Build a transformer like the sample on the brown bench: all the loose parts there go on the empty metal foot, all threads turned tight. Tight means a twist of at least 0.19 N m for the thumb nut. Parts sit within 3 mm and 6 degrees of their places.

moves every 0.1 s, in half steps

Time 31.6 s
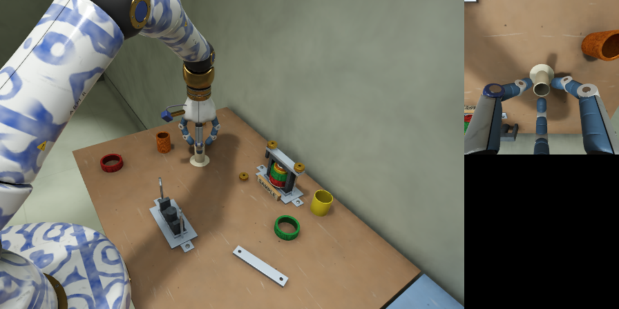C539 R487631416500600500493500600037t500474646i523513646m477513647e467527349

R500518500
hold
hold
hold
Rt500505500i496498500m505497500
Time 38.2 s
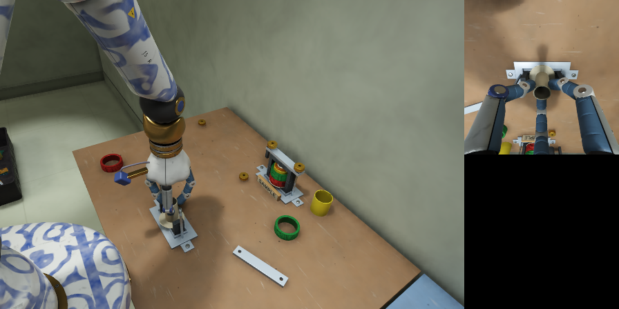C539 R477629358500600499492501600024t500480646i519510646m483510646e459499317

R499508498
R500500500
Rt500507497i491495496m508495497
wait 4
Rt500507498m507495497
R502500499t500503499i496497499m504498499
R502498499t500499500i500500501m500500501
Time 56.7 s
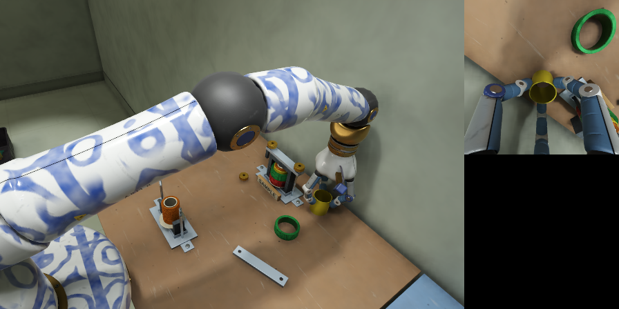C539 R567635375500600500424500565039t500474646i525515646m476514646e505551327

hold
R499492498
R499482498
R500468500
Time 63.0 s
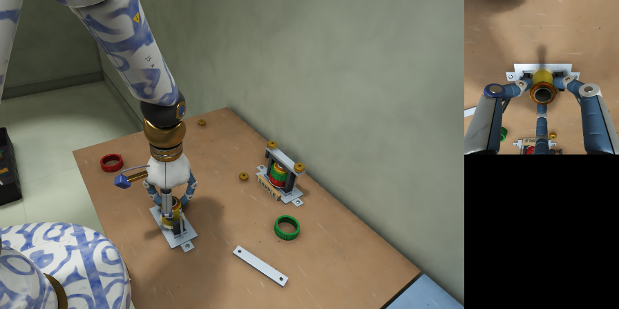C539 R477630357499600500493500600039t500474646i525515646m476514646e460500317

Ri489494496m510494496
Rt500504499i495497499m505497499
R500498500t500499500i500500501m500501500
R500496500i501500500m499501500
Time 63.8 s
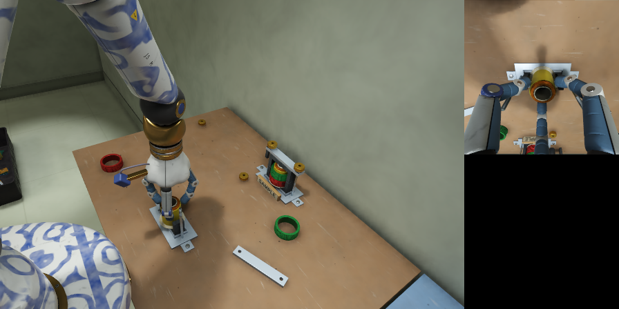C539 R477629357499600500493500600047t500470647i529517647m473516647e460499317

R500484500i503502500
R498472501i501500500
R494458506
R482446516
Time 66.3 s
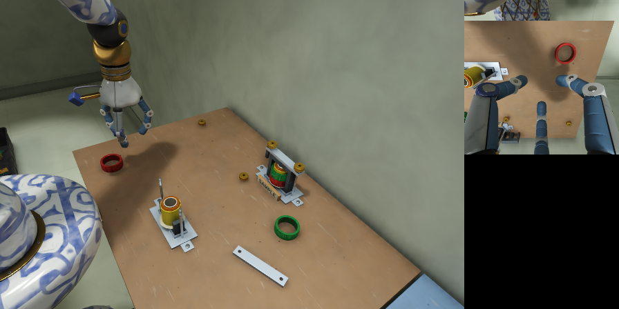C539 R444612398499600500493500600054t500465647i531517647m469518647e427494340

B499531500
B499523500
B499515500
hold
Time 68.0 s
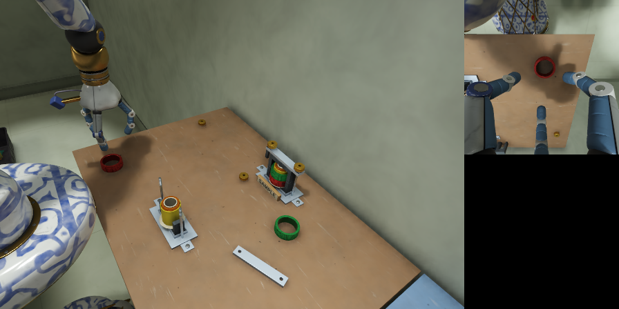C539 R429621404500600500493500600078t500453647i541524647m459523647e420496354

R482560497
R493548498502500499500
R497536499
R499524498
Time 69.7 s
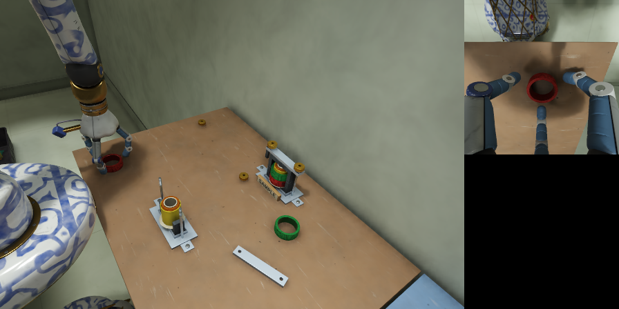C539 R426639403500600499493501600078t500453647i541524647m459523647e424503369

R500514500
hold
hold
hold
Rt500503500i498499500m502499500
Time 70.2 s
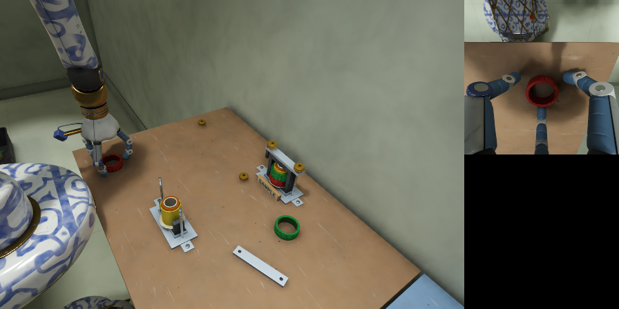C539 R426641403500600499493501600078t500453647i541524647m459523647e424505371

R500500500t500505500i496497500m504498500
Rt500505500
Rt500505500i496497500m504497500
Rt500505500i496498500m504497500
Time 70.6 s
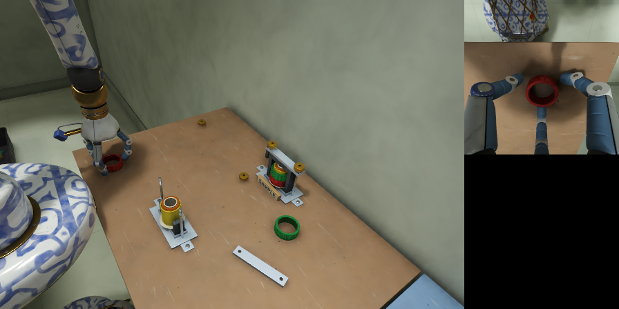C539 R426641403500600499493501600068t500459647i537521647m463521647e424505371

Rt500506500i495498500m501500500
Rt500506500i495498500m499501500
Rt500506500i496498500m499501500
Rt500506500i496497500
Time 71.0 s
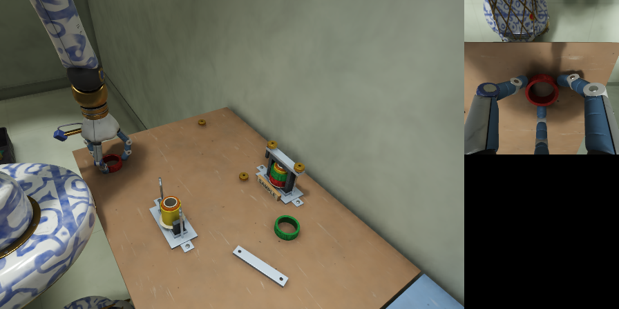C539 R426641403500600499493501600059t500467647i532518647m463521647e424505371

Rt500506500i496497500
Rt500501500i496497500
Ri495498500
Rt500504499i497498499m504498499
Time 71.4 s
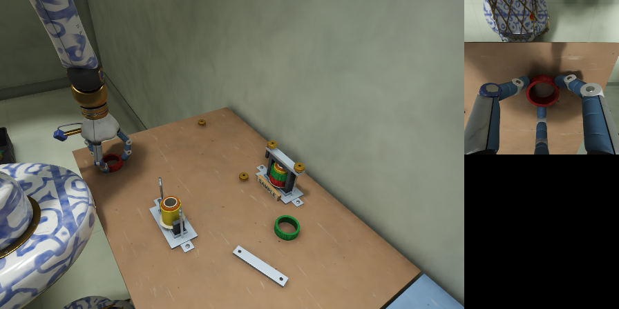C539 R426641403500600499493501600055t500468647i528516647m463521647e424505371

Rt500509497i492496497m509495498
Rt500513496i487493495m515492496
Rt500512496i486492495m515491496
hold
Rm515490496
Ri487493495
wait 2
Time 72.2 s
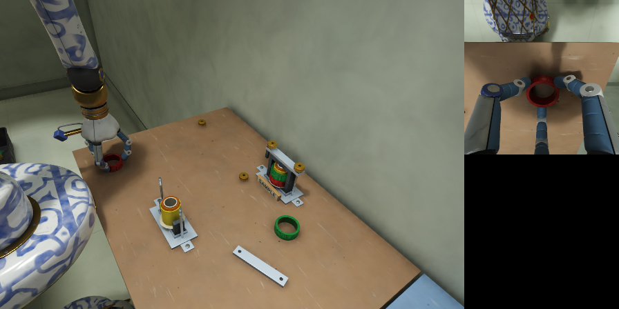C539 R426641403500600499493501600051t500472646i527515646m464521646e424505371

R500492500
R501482497
R506470492
R516458484
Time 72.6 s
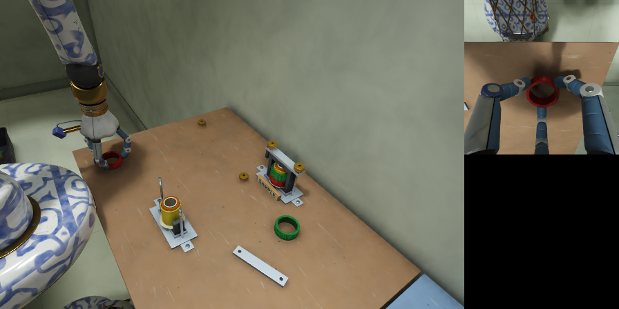C539 R426638403500600499493501600051t500472646i527515646m464521646e424502367

R531452471
R547450458
R560450443501500502500
R568450437
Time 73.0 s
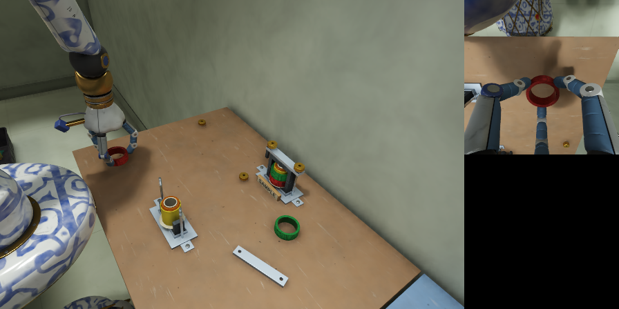C539 R435627394500600500492500600051t500472646i527515646m464521646e424496353

R571452433i486494495m516491496
R571452433
R573454433
R573454433
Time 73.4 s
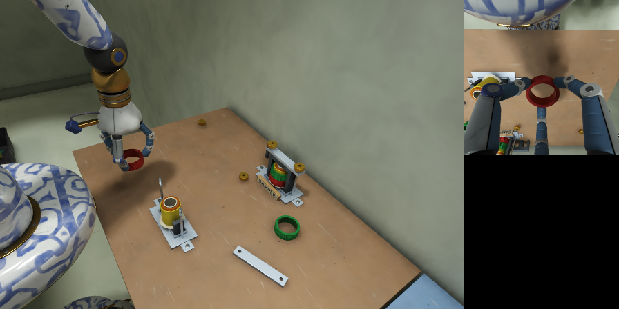C539 R450617380500600500492500600051t500472646i527516646m464521646e419492339

R575456432
R575458432
R576466430499502498500
R574480430
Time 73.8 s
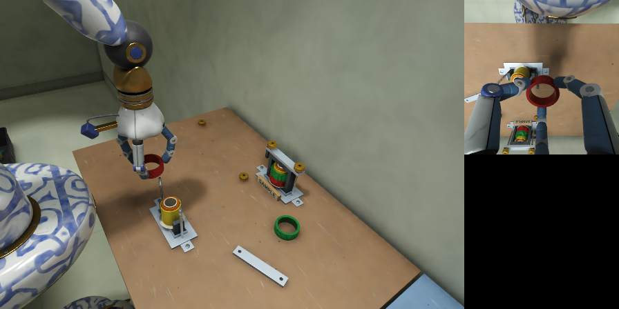C539 R466609365500600501493499600051t500472646i527516646m464521646e416491333

R560510445500500500500
R541538464
R522548483
R507544496
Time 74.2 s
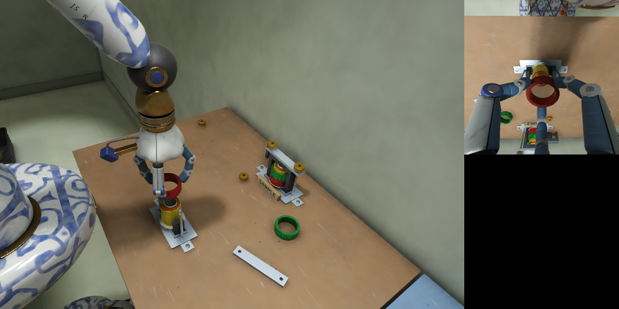C539 R475615357499600501493499600051t500472646i527516646m464521646e425493334

R500532500
R498520501
R498512501
R500506500
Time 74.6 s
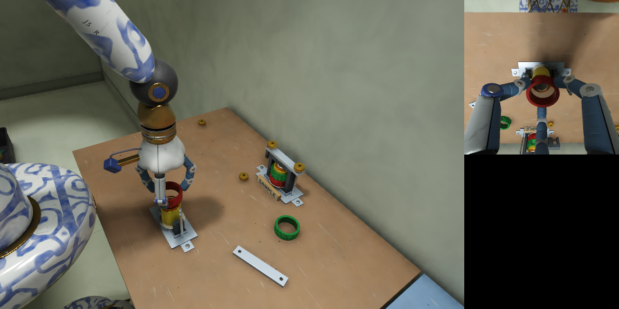C539 R475620357500600501493499600051t500472646i527516646m464521646e430494335

R500502500
hold
hold
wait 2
R502502499499500498500i486495495m516492496
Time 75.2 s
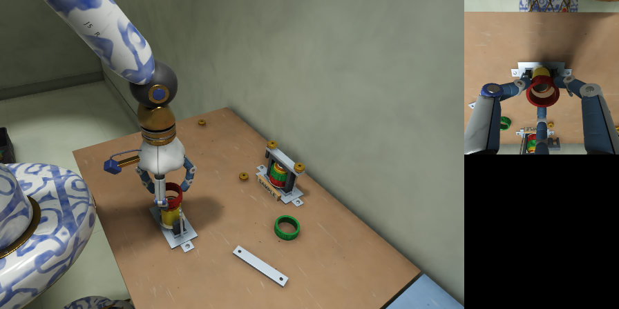C539 R475620357500600501493499600051t500472646i527516646m464521646e430494335

R502506499497500497500
R502508499495500497500
R503508501
R502508499
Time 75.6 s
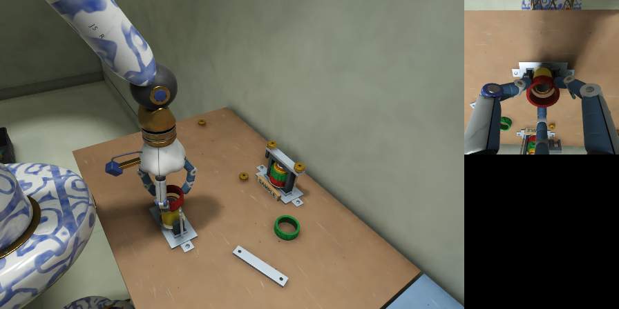C539 R476622357501600498493502600051t500472646i527516646m464521646e431495336

R500506500
R498506501
R500506500
R500506500
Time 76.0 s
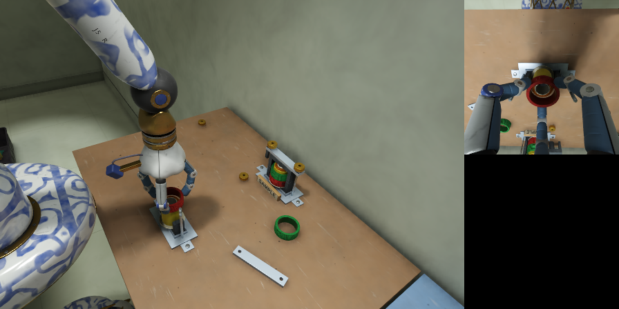C539 R476624357501600498493502600051t500472646i527516646m464522646e433495337

hold
hold
R499502498
R499514498
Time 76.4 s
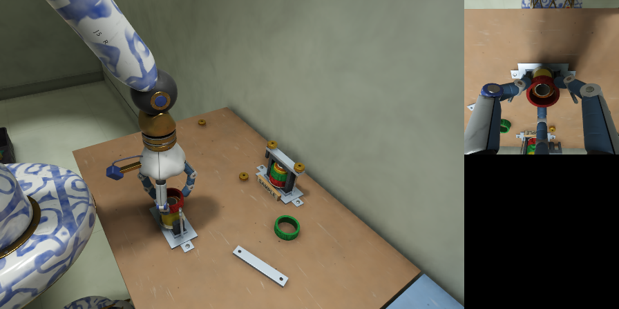C539 R476625356501600498493502600051t500472646i527516646m464522646e433495337

R500526500
R500534500
R500536500
R500532500
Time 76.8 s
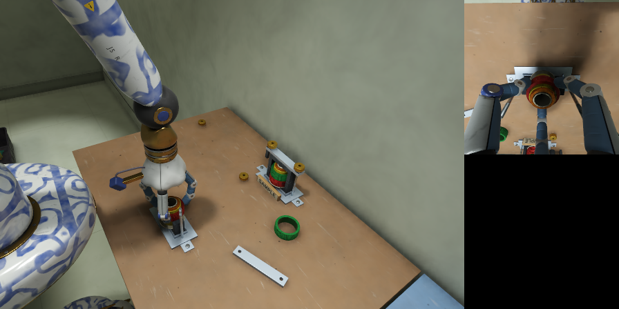C539 R476632357501600498493502600051t500472646i527516646m464522646e439498339

R500528500
R499520498
R500514500
R500508500
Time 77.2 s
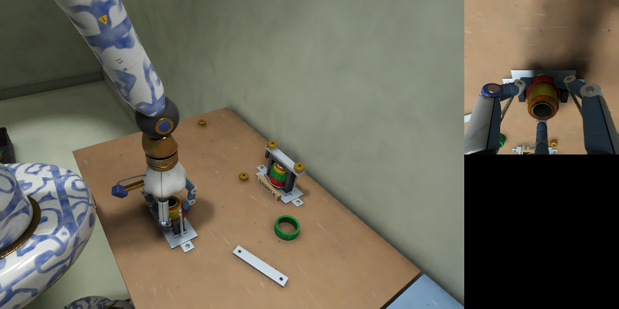C539 R476636357501600498493502600051t500472646i527516646m464521646e443501341

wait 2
Rt500507498i489496497m512494498
Rt500502499i496499499m504498499
R500498500t500499500i501500500m499500500
R500496500t500499500i501501500m499501500
R500496500t500498500i501501500m499501500
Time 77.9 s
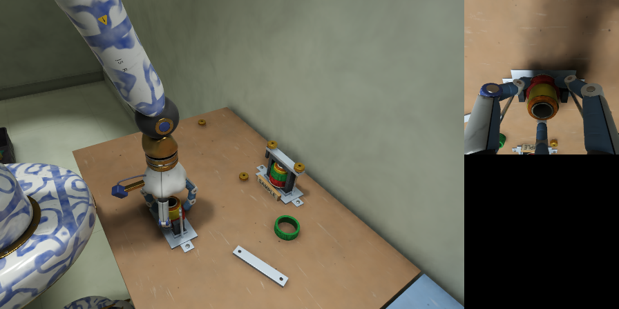C539 R476636356501600498493502600055t500470647i528517646m462523647e443501341

R500494500t500498500i502501500m499501500
R500488500t500493500i505503500m495502500
R500478500t500485500i510505500m491505500
R498462501i509505500m492504500
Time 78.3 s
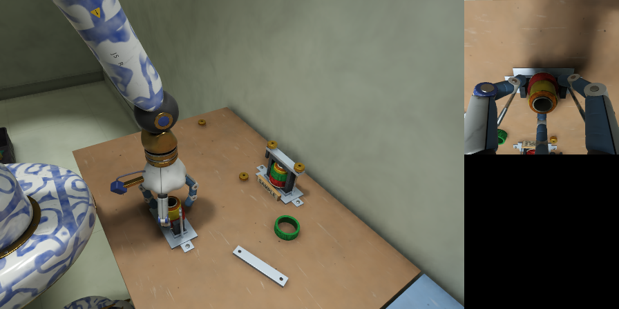C539 R476632356501600498493502600071t500460647i535521647m457526647e441499340

R500444500i507503500m497501500
R500422500m501499500
R506408500m503498500
R530416501m504498500
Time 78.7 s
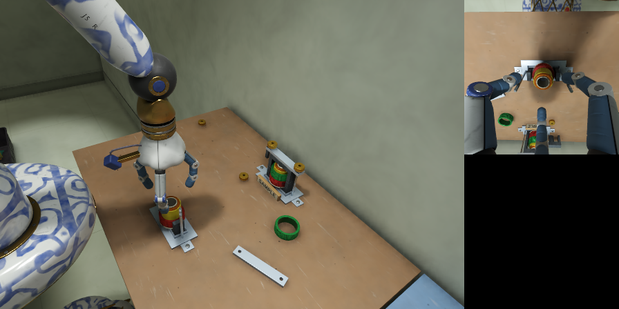C539 R477616357502600499493502600078t500454646i539523646m456526647e428493335

R561438502m504497500
R589472501
R603500501
R607516500m501499500
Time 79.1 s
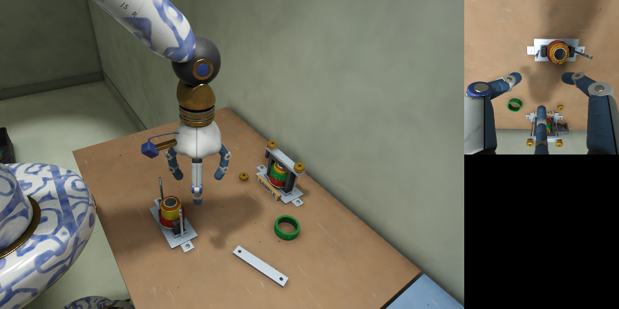C539 R495611357501600498493502600076t500454646i539523646m459523647e434496335

R605522500502500499500
R603526501
R605528500
R605530500
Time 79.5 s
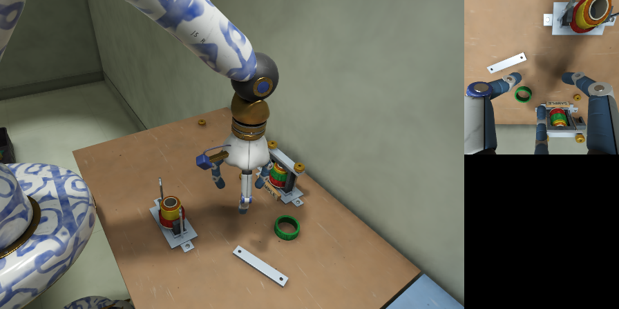C539 R517616357500600499493501600076t500454646i539523646m460523647e452505337

R603530501
R603534501
R599538500502500499500
R580544502
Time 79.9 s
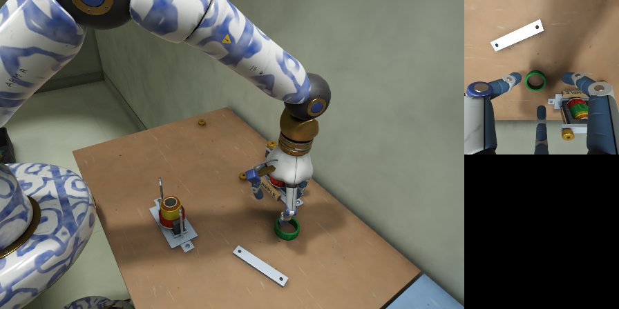C539 R538623357499600500493500600076t500454646i539523646m460523647e468520339

R557548501
R532546500
R513542500
R502532499
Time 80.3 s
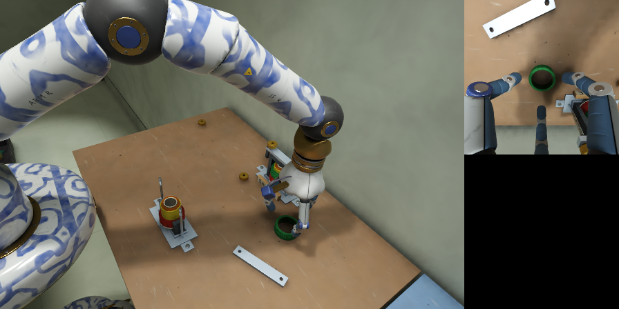C539 R544632357499600500493500600076t500454646i539523646m460523647e475530339

R498522501
R498512501
R500506500
hold
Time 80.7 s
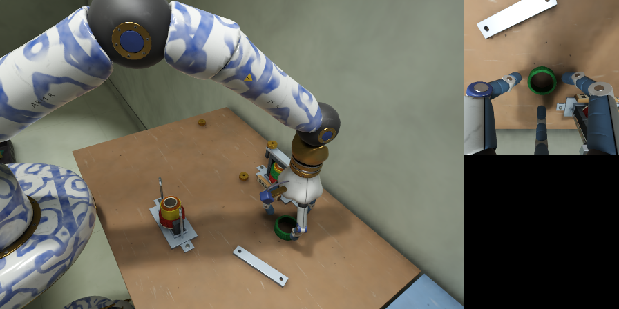C539 R544634357500600500493500600076t500454646i539523646m460523647e476531340

R500502500
hold
hold
hold
R500508500t500504500i496498500m504498500
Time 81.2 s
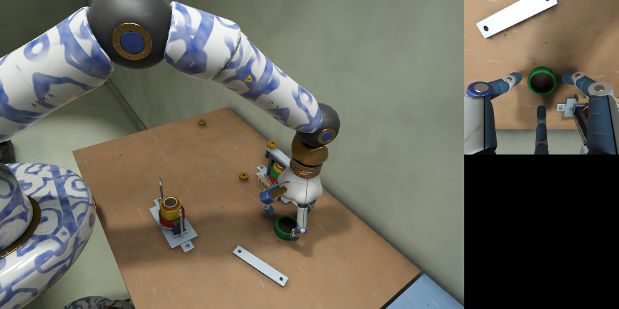C539 R544635357500600500493500600076t500454646i539523646m460523647e476531340

R498518501i495497500m505498500
R498524501t500502500i498499500m502499500
R500524500t500502500i497499500m503498500
R500518500t500501500i499500500m501499500
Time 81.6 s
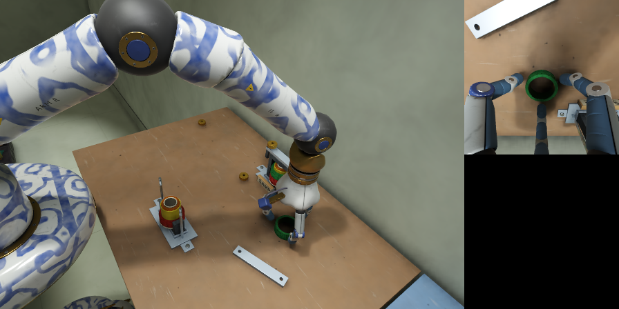C539 R544640357500600500493500600067t500458647i535521647m464521647e477534340

R500512500i500499500
Ri501500500
hold
hold
Rt500505500i496498500m505498500
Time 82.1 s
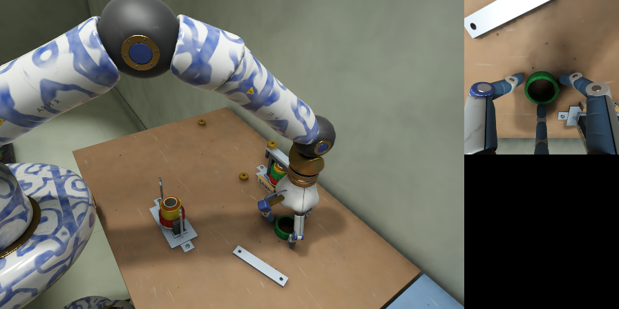C539 R544641357500600500493500600067t500459647i536520647m464521647e478534340

hold
Rt500505500i496498500m505497500
Rt500505500i496498500m505497500
Rt500505500i496498500m505497500
R500500500t500501500i496498500m500499500
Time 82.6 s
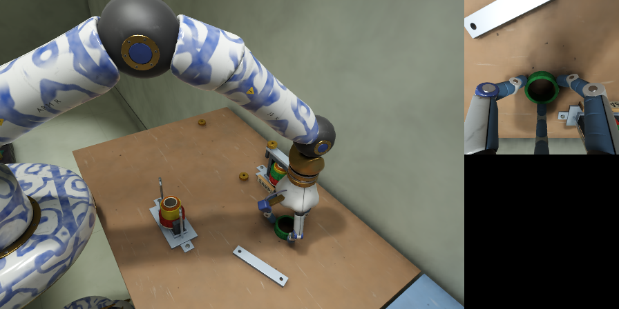C539 R544641357500600500493500600055t500465647i531518647m470518647e478534340

Rt500503499i496498499m504497498
Rt500507498i491495497m510494497
Rt500512496i486492495m515491494
Rm515492495
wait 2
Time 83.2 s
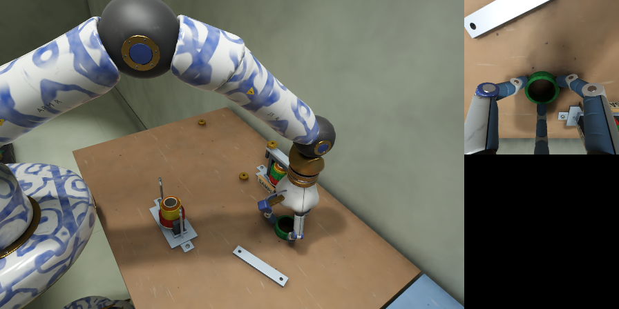C539 R544641357500600500493500600052t500466646i530517646m471517646e478534340

R500492500
R498484501
R492470501
R481462500
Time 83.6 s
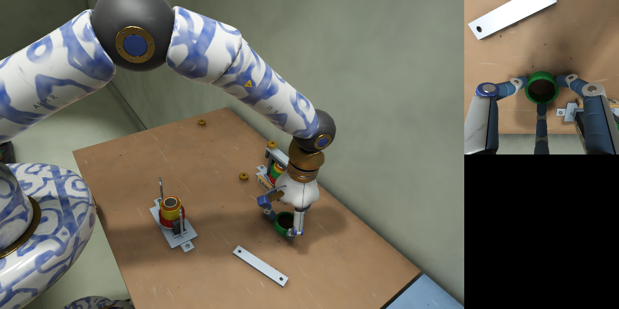C539 R543637357500600500493500600052t500466646i530517646m471517646e477532340

R460456500
R439456500
R420454500
R410456499
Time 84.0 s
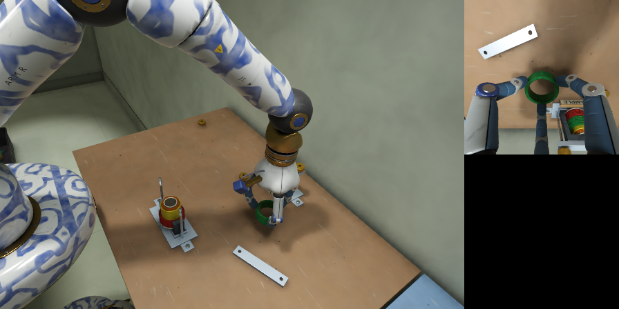C539 R532629357501600500493500600052t500466646i530517646m471517646e468519339

R406460500
R404462501
R404462501
R403462499
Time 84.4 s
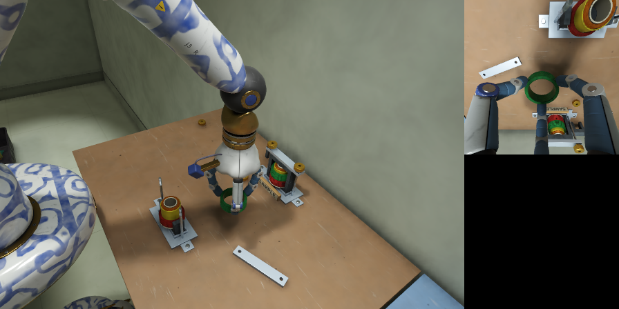C539 R509620358501600500493500600052t500466646i530517646m471517646e452505337

R403464499
R402466502
R402468502
R404474501
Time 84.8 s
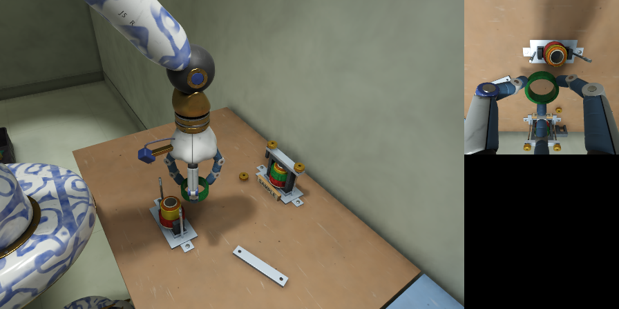C539 R488613358501600500493500600052t500466646i530517646m471517646e435496335

R418490501
R437510501
R466526500
R489532499
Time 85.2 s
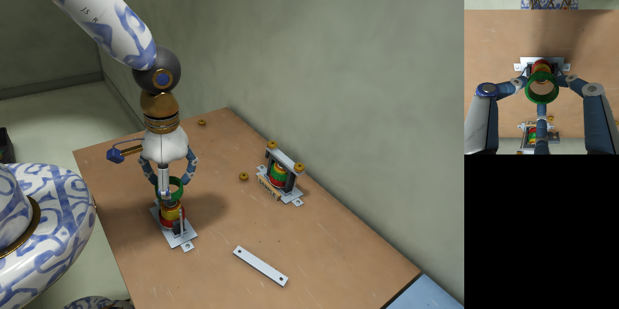C539 R477615358501600500493500600052t500466646i530517646m471517646e427493334

R498528501
R500520500
R500512500
hold
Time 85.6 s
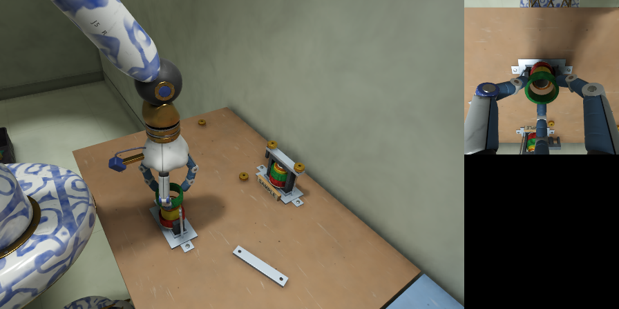C539 R477620358500600500493500600052t500466646i530517646m471517646e431494336

R501502502
hold
hold
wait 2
R500500500
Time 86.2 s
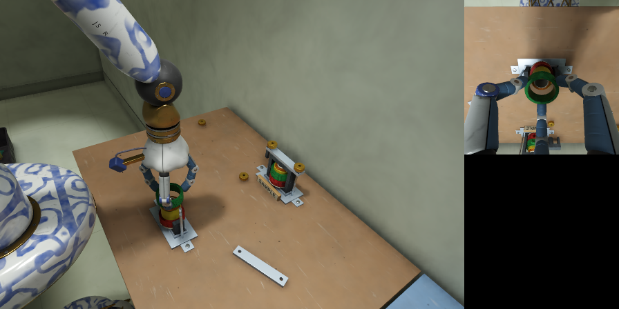C539 R477620358500600500493500600052t500466646i530517646m471517646e431495336

R500506500
R500510500
R500510500
R500508500
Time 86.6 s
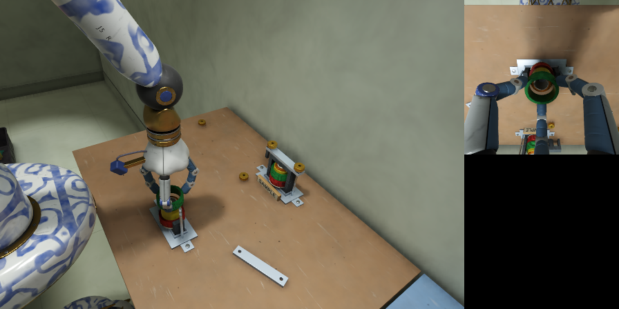C539 R477622358500600500493500600052t500466646i530517646m471517646e433495336

R500510500
R500510500
R499510498t500510497i486493495
R499510498
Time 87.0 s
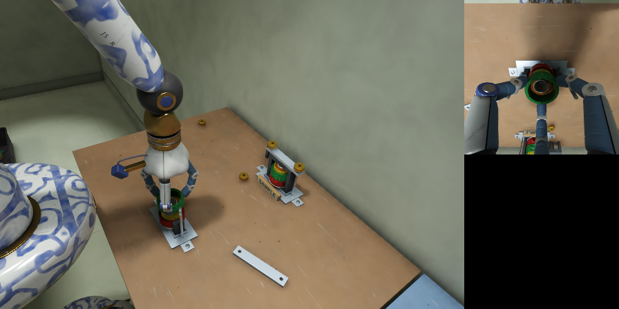C539 R477625358500600500493500600052t500466646i530517646m471517646e435496337

R500510500
R500508500
R500508500
R500510500
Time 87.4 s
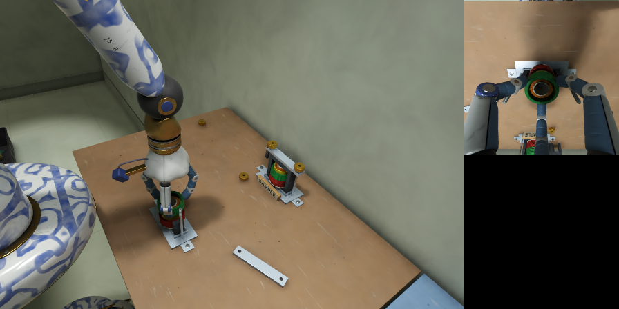C539 R477627358500600500493500600052t500466646i530517646m471517646e437497337

R500510500
R500510500
R499510498
R499510498
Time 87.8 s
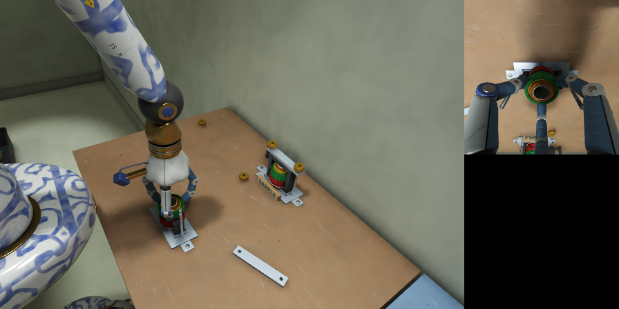C539 R477629358500600500493500600052t500466646i530517646m471517646e439498338

R500510500
R500508500
R500508500
R500508500
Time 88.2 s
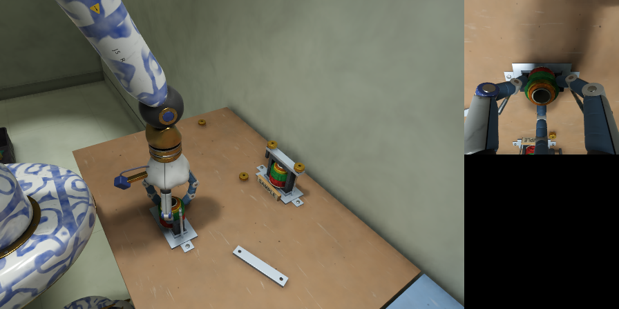C539 R477631358500600500493500600052t500466646i530517646m471517646e441499339

hold
R500498500
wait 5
Rt500506499i492496498m508496498
Rt500501500i499500500m501500500
R500498500t500499500i501500500m499500500
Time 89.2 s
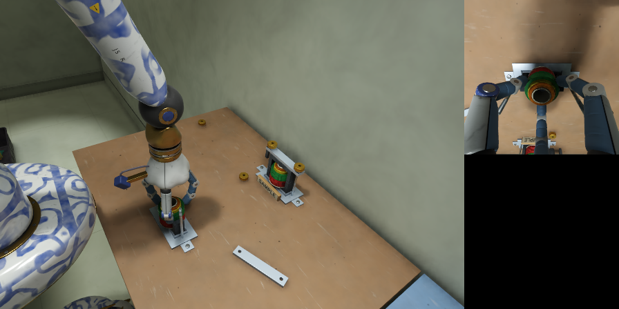C539 R477631358500600500493500600054t500466646i531518646m470518647e441499339

R500496500t500499500i501501500m499501500
R500496500t500498500i501501500m499501500
R500494500t500497500i502501500m498501500
R500486500t500495500i504502500m496502500
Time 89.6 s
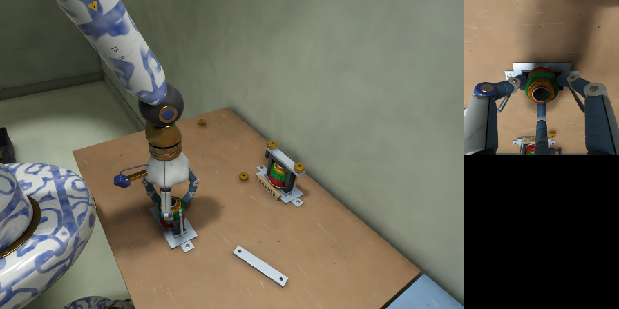C539 R477630358500600500493500600059t500463646i533519646m468519647e440498339

R500476500m496502500
R500460500t500497500
R503442501500502500500
R512418511501512497500
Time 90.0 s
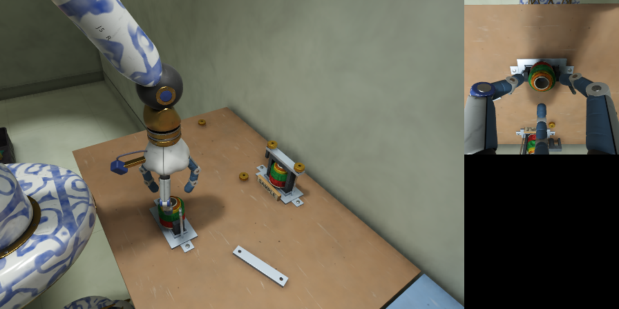C539 R478622358500600500493500600066t500459646i535520646m465520647e433495336

R524406524501524497500
R544422545503530497500
R567448565503532497500
R579476578503532497500
